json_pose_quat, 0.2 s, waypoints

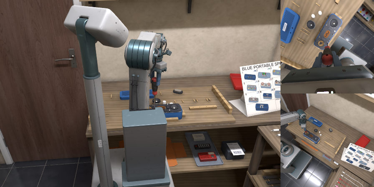R 358 -115 265, -1 2 -100, -80 -61 -1, 31. Base. Camera -734 58 820, 87 -7 -49, -10 -99 -2
{"arm": {"position": [0.358, -0.115, 0.265], "rotation": [0.009, -0.896, 0.444, 0.008], "gripper": 0.031}, "base": [0.000, 0.000, 0.000]}

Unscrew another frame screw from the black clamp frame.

{"arm": {"position": [0.356, -0.116, 0.267], "rotation": [0.010, -0.770, 0.637, 0.006], "gripper": 0.000}}
